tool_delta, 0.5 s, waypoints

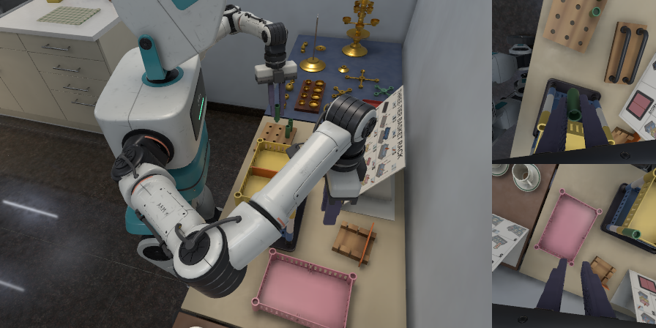R 146 587 398, 0 100 0, 3 0 100, 24. L 71 703 899, 4 98 -20, 99 0 17, 19. Base. Camera 969, -4 73 68, 100 5 0

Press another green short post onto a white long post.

R500500500500500500500 L336394514513499562481
